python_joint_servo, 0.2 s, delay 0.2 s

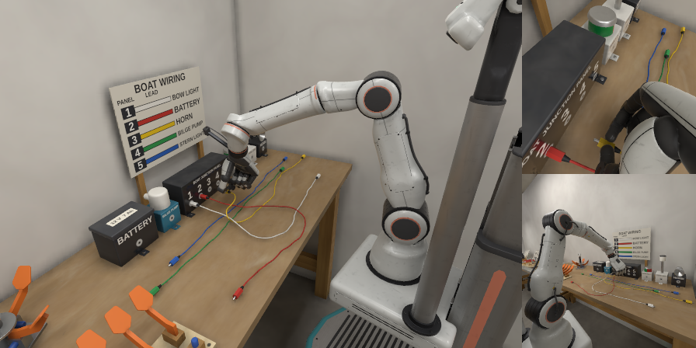R joints -18 13 101 -40 66 96, 643 141 867, 20 39 -90, 22 -91 -35, 0, tips 25 50 155, 26 78 157, 10 64 89, -14 61 80, -31 59 73. Torso joints 346. Base. Camera -109 814 1459, 58 -67 -46, -77 -64 -3
arm.servo_j([-0.319, 0.222, 1.763, -0.702, 1.146, 1.670])
arm.gripper.move(0.000)
arm.move_thumb(0.025, 0.050, 0.155)
arm.move_index(0.026, 0.078, 0.157)
arm.move_middle(0.010, 0.064, 0.089)
arm.move_ring(-0.014, 0.061, 0.080)
arm.move_little(-0.031, 0.059, 0.073)
torso.move(0.346)
base.move(0.000, 0.000, 0.000)

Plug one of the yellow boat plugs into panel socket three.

arm.servo_j([-0.302, 0.294, 1.707, -0.710, 1.143, 1.698])
arm.move_thumb(0.025, 0.061, 0.150)
arm.move_index(0.028, 0.068, 0.151)
arm.move_ring(-0.015, 0.061, 0.080)
